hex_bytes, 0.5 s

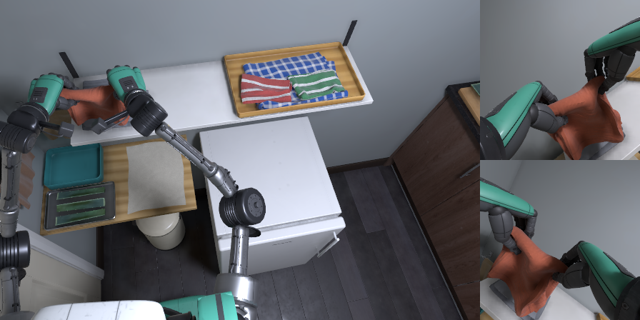R -296 694 576, -38 80 46, -35 -58 73, 2, tips 15 37 125, 22 55 127, 3 54 126, -12 47 122, -28 48 109. L -396 693 557, 15 81 57, -1 58 -81, 3, tips 14 -31 125, 19 -50 125, 4 -49 127, -12 -47 122, -28 -59 109. Base. Camera 1360, 4 88 47, 100 -4 0

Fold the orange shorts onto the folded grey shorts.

806805807800800800FFF8008008008008008008008008008008008008008008007F67FE803800800800FFF8008008008008008008008008008008008008008008008BD90A801
